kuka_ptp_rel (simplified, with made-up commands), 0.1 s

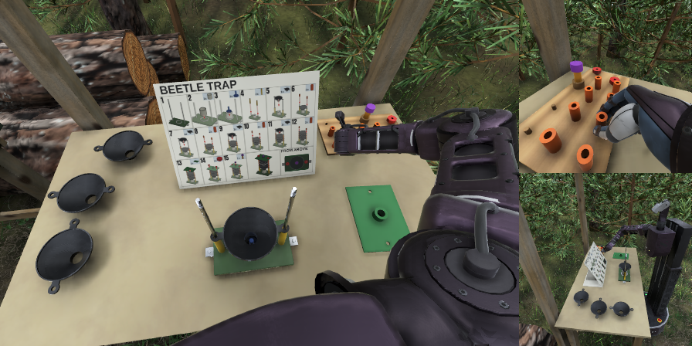R joints 63 63 -108 80 25 -63 173, 479 -504 34, 54 -14 -83, -25 -97 0, 13, tips 13 24 105, 20 50 106, 6 50 106, -8 34 55, -18 33 50. Torso joints 667. Base. Camera 116 -30 634, 51 -20 -84, -37 -93 0

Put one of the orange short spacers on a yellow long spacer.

PTP_REL {A1 0.17, A2 0.08, A3 0.06, A4 0.08, A5 0.12, A6 -0.08, A7 -0.23}
GRIP(0.0)
SET_thumb({thumb_x 0.0, thumb_y 6.1, thumb_z -0.8})
SET_index({index_x -0.7, index_y 1.1, index_z -0.6})
SET_middle({middle_x 0.1, middle_y -3.7, middle_z -0.6})
